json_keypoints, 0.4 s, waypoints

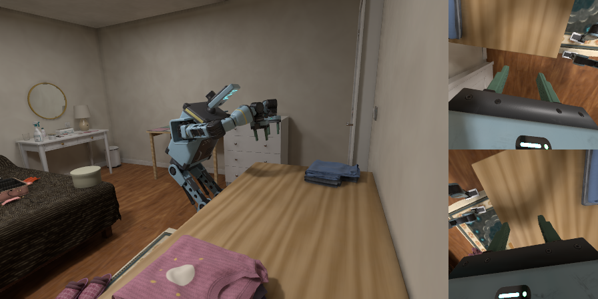R 582 -79 1007, 11 11 -99, 99 -1 11, 59. L 583 138 1010, 11 -9 -99, -99 0 -11, 58. Base. Camera 1210 -1574 1333, -51 83 -24, 86 52 -4
{"right": {"points": [568.2, -92.1, 1125.1, 542.3, -78.7, 1002.1, 621.2, -79.6, 1011.0]}, "left": {"points": [570.1, 148.7, 1129.0, 544.1, 137.4, 1006.1, 621.8, 137.6, 1014.4]}, "base": [0.0, 0.0, 0.000]}

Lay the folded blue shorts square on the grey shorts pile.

{"done": true}
